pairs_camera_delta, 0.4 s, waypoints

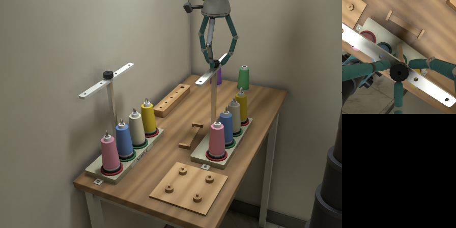R 134 -160 1140, 3 87 49, 38 -47 80, 34, tips 0 -23 199, 21 12 199, -22 11 200. Base. Camera 714, -4 -87 -50

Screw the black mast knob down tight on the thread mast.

position x=+0 y=+0 z=+0 rotation rx=-1.6 ry=-45.3 rz=-25.4 grip=+2 thumb thumb_x=+0 thumb_y=-2 thumb_z=+1 index index_x=+1 index_y=+0 index_z=+0 middle middle_x=+0 middle_y=+0 middle_z=+0 | base forward=+0 left=+0 turn_left=+0.0
